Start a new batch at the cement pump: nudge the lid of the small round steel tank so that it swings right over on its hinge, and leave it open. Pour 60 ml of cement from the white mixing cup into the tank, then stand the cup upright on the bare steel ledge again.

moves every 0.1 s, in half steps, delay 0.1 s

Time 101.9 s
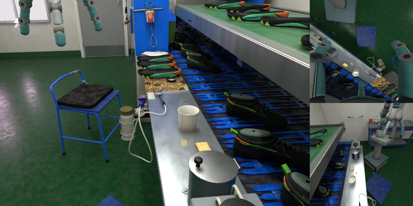C527 R444528406499600500472499596184t500394679i591553679m409553679e428466300

hold
R504502497501502498500
R509508495503506499500
R518516491505510498500
R529524485511516496500
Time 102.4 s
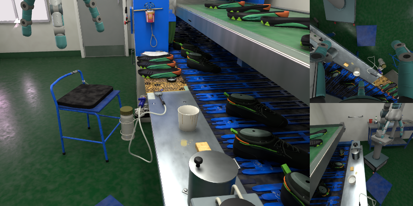C527 R445530405500600502475498597184t500394679i591553679m409553679e428465299

R539532479514524494500
R548538474516528490500
R551542473518530491500
R551542473518530491500
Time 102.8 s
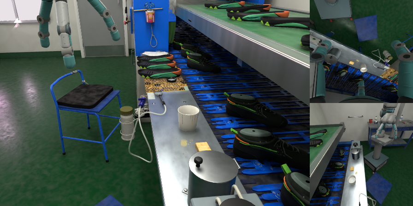C527 R455537401506599512492488599184t500394679i591553679m409553679e428463289

R551542473518530491500
R550542475518530491500
R550542475516530490500
R550544475516528490500
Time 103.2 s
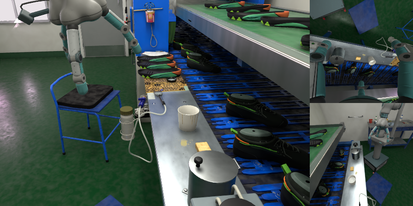C527 R466547396517596523514475596184t500394679i591553679m409553679e428463278

R550542475518528491500
R551542473518530491500
R550542475518530491500
R550544475519530489500
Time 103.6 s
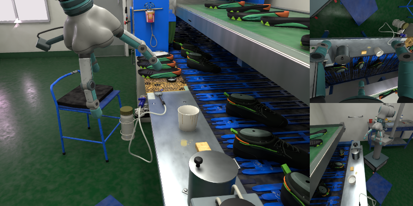C527 R478556391528591530533461586184t500394679i591553679m409553679e427464271

R550544475517530488500
R550542475516530490500
R552542476518530491500
R552544476518530491500
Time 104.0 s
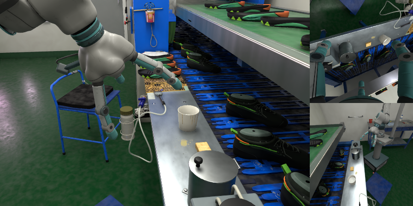C527 R490566385542585533548448571184t500394679i591553679m409553679e427465268

R550544475518530491500
R550542475519530489500
R550544475519530489500
R551544478518530491500
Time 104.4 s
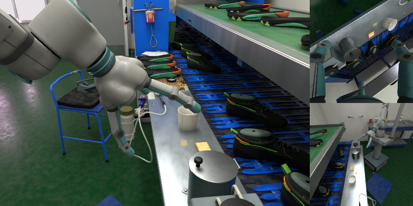C527 R501576380555577533559437550184t500394679i591553679m409553679e426468269

R548540479516528490500
R543534481513524491500
R531524486512518493500
R522514491509512495500
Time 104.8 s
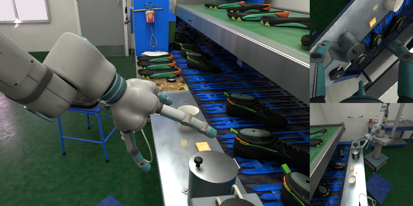C527 R511584376565570529563429531184t500394679i591553679m409553679e427474273

R512508494504506497500
hold
hold
hold
hold
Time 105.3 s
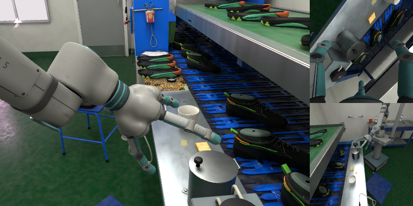C527 R513585375568568528563427526184t500394679i591553679m409553679e428476273

Rt500509504i496498502m504498502
Rt500545512i479490509m521488509
Rt500584508i454478512m544474512
Rt500609486i442471509m555467509
Rt500592470i449475502m549471502
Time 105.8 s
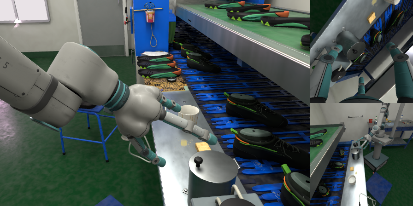C527 R513585375568568528563427526131t500441691i571543687m428541687e428476273

Rt500551475i469484498m530482498
Ri490495499m509494499
Rt500505496i498499499m501499499
Rt500497502i496496490m504498490
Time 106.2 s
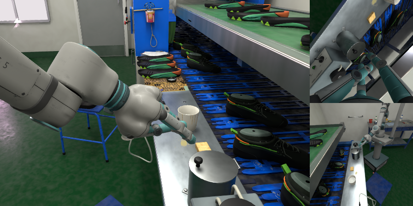C527 R513585375568568528563427526039t500530664i523519690m474514690e428476273

Rt500483511i496493469m507497469
Rt500475515i503496450m500501450
Rt500478511i508501458m494504458
Rt500487506i507504473m493505474
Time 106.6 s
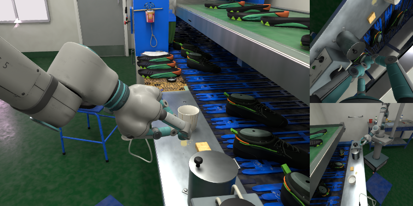C527 R513585375568568528563427526019t500517672i518510660m482509659e428476273

Rt500494501i504502493m496503493
Rt500495501i503501496m498502496
hold
R503504499i501501498
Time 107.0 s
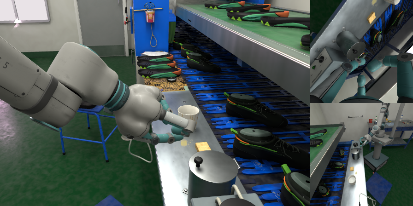C527 R513585375568568528563427526019t500502678i524514634m476514634e428476273

R503514499m499500499
R503526499
R504536497500498500500
R505544498
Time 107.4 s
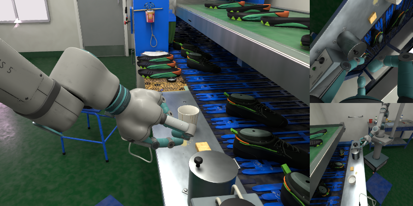C527 R514589374568568528563427526019t500500678i525514632m475514632e428477275

R505550498500496500500
R506552496
R506552496
R508548497502498501500
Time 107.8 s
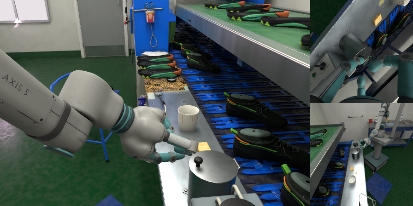C527 R515599374567568529562427528019t500500679i525515632m475514632e430482278

R508542497502496501500
R510530498
R511518501
R511502501
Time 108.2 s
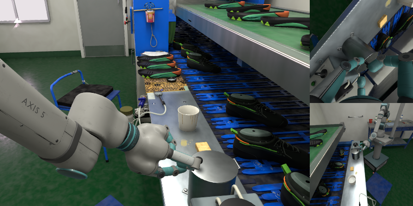C527 R517609374566568530562427528019t500500679i525515632m475514632e432488281

R509488500
R504480500
R502476501
R502474501t500501500e499482497
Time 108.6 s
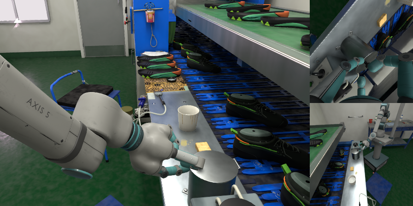C527 R519607374566568531562427528019t500499679i525515632m475514632e432488280

R504472502
R506466501
R509466500
R513458500
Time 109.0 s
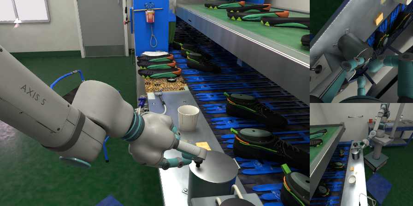C527 R520601374566568531562427528019t500500679i525515632m475514632e431484279

R521448502
R530444503
R539446503
R547452503
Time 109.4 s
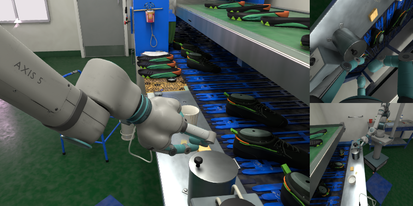C527 R524591374566568531562427528019t500500679i525515632m475514632e430479278

R556458505499500502500
R562464505496500503500
R566474505496500505500
R567484504497502505500
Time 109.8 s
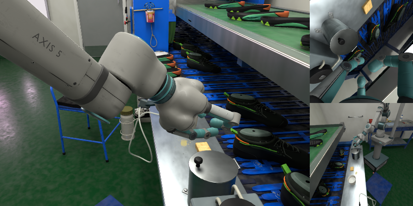C527 R536581375565570530563428529019t500500679i525515632m475514632e433475281

R564490506497502505500
R555496506497500505500
R545500504
R532500502499500502500
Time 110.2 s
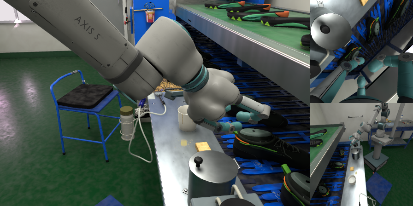C527 R550579376562573529567432531019t500500679i525515632m475514632e441472289

R521500502
R508498502
R491496505
R468490511499500502500
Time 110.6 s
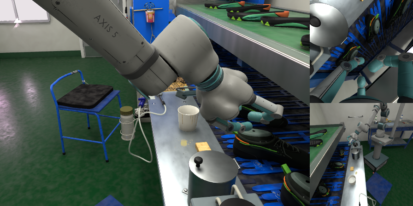C527 R555580377561574528567433531019t500500679i525515632m475514632e444472292

R447488517498500504500
R436484522498500504500
R431484522498500504500
R445486518
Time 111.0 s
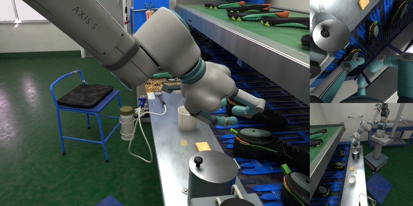C527 R545577380560575528569434531019t500500679i525515632m475514632e440470290

R465492512
R482498505499500502500
R493500501
R499500502499500502500
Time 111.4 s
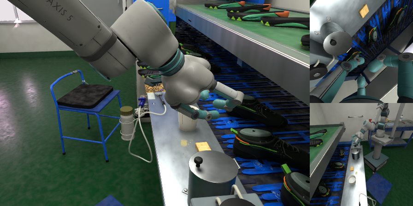C527 R536575383559576527569435532019t500500679i525515632m475514632e437469288

hold
R500498500
hold
hold
R493502497501500498500
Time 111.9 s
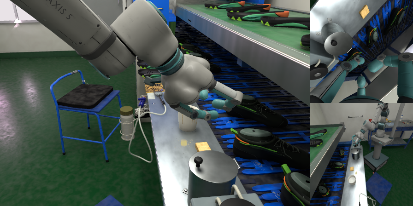C527 R536575383558577527570436532019t500500679i525515632m475514632e437469288

R485508495
R474514490502500496500e489498486
R465518485503500495500
R460522483503500495500
